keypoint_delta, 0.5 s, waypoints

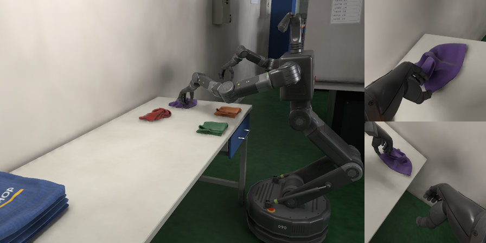R 308 448 2172, 0 100 0, -91 0 41, 56, tips 15 11 124, 21 82 125, 4 82 125, -13 83 122, -27 85 109. L 19 568 1994, -4 100 5, 74 7 -67, 26, tips 15 -26 124, 22 -67 126, 3 -67 126, -13 -67 122, -28 -69 109. Base. Camera 1405, -1 33 94, 100 3 0

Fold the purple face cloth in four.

R500500500496500502504500498t500500500i500500500m500500500r500500500l500500500 L499516503495501503502501499t500501500i500500500m501501499r500500500l500500500 B500500500
